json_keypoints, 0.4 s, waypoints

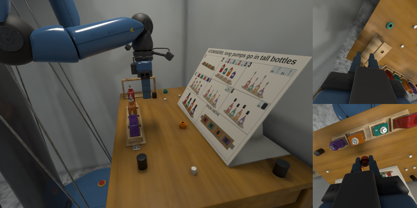R 392 -37 130, 0 0 -100, 12 99 0, 26. L 416 356 152, 0 0 -100, 39 -92 0, 26. Base. Camera 341 -562 315, 14 91 -40, 98 -18 -5
{"right": {"points": [391.4, -36.8, 250.3, 388.7, -59.8, 130.3, 394.3, -14.4, 130.2]}, "left": {"points": [415.4, 356.7, 271.6, 424.5, 335.4, 151.6, 406.7, 377.5, 151.5]}, "base": [0.0, 0.0, 0.000]}

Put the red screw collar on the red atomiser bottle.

{"right": {"points": [357.8, 43.9, 298.5, 361.8, 34.2, 178.5, 354.0, 54.2, 178.5]}, "left": {"points": [415.4, 356.8, 271.5, 424.5, 335.5, 151.6, 406.7, 377.6, 151.5]}, "base": [0.1, 0.1, 0.000]}
